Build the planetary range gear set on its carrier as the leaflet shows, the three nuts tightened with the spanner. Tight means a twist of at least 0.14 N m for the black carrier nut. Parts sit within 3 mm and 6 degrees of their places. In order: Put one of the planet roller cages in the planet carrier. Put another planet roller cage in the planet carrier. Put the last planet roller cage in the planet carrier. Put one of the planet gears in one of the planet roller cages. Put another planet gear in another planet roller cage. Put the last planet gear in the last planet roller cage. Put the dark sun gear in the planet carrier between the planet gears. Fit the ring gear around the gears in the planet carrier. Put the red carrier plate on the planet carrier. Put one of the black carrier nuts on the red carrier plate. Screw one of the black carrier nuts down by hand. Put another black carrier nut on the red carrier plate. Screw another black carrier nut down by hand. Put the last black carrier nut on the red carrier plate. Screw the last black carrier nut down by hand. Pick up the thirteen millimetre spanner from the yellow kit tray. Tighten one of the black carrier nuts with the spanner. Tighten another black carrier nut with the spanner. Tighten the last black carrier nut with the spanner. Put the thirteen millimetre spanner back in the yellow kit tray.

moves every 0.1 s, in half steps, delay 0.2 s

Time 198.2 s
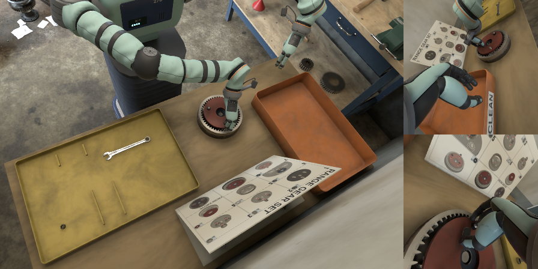C564 R548711361500600499495499400010t515524590i515557592m505536562e476651372 L595683413500600500537500593020t512477604i520445606m506444605e584627503

R483498476i500498500
R517498479
R538498494
R529496515t501501500
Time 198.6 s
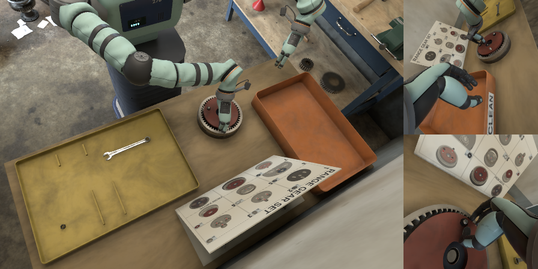C564 R545712358499600500495500400010t513523590i515555592m505536562e474652369 L594682413501600500537500593020t512477604i520445606m506444605e584627503

R508498528
R476498523
R453498508
R458498488i499499500
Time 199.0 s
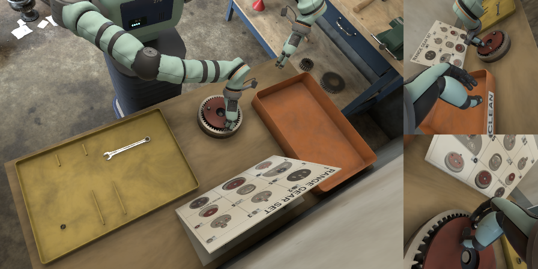C564 R548712362500600500495500400010t514523590i516556592m505536562e476652372 L595683413500600500537500593020t512477604i520445606m506444605e584627503

R475496476i498498500
R507496479t500502500i499499500
R536498494t501500500i499500500
R534500514t503501500
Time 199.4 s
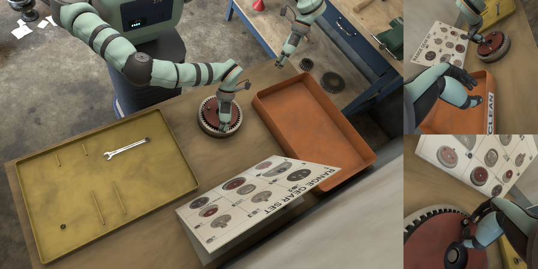C564 R544711358500600500495500400010t512523590i515555591m505536562e473652369 L593682413501600500537500593020t512477604i520445606m506444605e584627503

R514500528i500501500
R480498524
R455496510
R470498495
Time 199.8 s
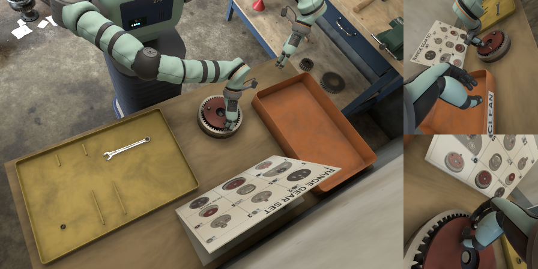C564 R548712362499600500495500400010t515524590i515557591m505536562e476652372 L595683413500600500537500593020t512477604i520445606m506444605e584627503

R496498489i499496500
R508496492
hold
hold
